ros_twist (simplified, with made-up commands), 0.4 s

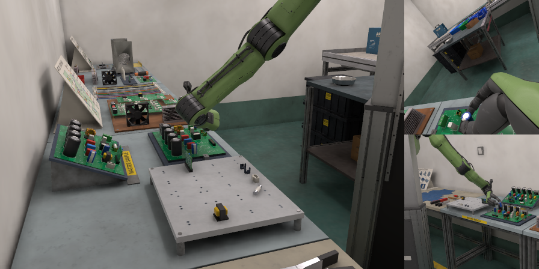R 123 -610 58, -44 -79 -44, -80 56 -22, 5, tips 18 33 124, 18 60 126, 6 45 62, -10 43 56. Base. Camera 1077 53 414, -78 -53 -33, -56 83 -2

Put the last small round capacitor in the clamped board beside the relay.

twist: {linear: {x: -0.022, y: -0.006, z: -0.017}, angular: {x: 0.41, y: 0.20, z: 0.25}}
gripper: {position: 0.000}
thumb: {thumb_x: 0.000, thumb_y: 0.000, thumb_z: 0.000}
index: {index_x: 0.000, index_y: 0.000, index_z: 0.000}
middle: {middle_x: 0.000, middle_y: 0.000, middle_z: 0.000}
ring: {ring_x: 0.000, ring_y: 0.000, ring_z: 0.000}
cmd_vel: {linear: {x: 0.000, y: 0.000}, angular: {z: 0.000}}
